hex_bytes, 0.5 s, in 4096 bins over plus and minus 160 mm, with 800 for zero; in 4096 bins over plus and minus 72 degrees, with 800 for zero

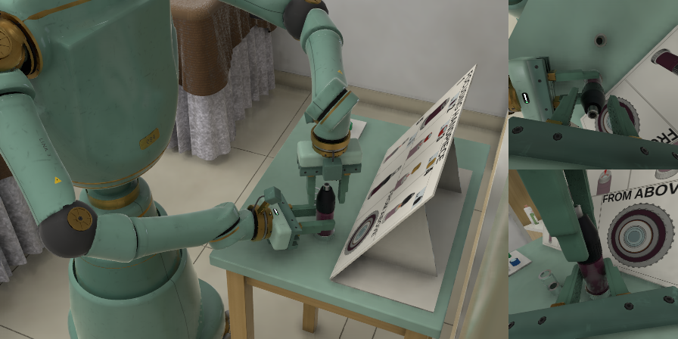R 117 877 910, 93 21 30, 31 0 -95, 34. L 119 822 910, 0 100 -1, 100 0 7, 47. Base. Camera 922, -1 64 77, 100 2 0

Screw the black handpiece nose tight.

800800800800800800C808007F88027FC80417192B800800800
